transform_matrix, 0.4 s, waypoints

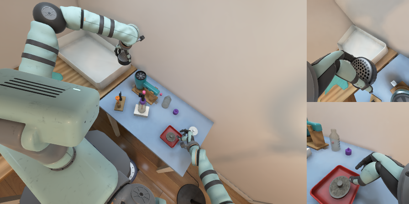R 466 -245 56, -3 60 -80, 100 4 0, 15, tips 13 20 104, 13 59 105, 5 36 62. L 548 274 243, 0 -17 -99, 1 -99 17, 75, tips 12 8 104, 17 -81 107, 3 -79 106. Base. Camera 128 -180 835, 45 21 -87, 61 -78 13
right matrix: -0.031 0.999 -0.026 0.466 0.800 0.040 0.599 -0.245 0.599 -0.003 -0.801 0.056; gripper: 0.015; thumb: 0.013 0.020 0.104; index: 0.013 0.059 0.105; middle: 0.005 0.036 0.062
left matrix: 1.000 0.008 -0.001 0.548 0.008 -0.985 -0.172 0.274 -0.003 0.172 -0.985 0.243; gripper: 0.075; thumb: 0.012 0.008 0.104; index: 0.017 -0.081 0.107; middle: 0.003 -0.079 0.106
base: 0.000 0.000 0.000

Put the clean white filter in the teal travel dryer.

right matrix: 0.247 0.954 0.170 0.559 0.782 -0.299 0.546 -0.325 0.572 -0.002 -0.820 0.058; middle: 0.005 0.036 0.061
left matrix: 1.000 0.008 -0.001 0.548 0.008 -0.985 -0.173 0.273 -0.003 0.173 -0.985 0.243; gripper: 0.060; thumb: 0.012 -0.021 0.107; index: 0.016 -0.068 0.109; middle: 0.004 -0.067 0.106
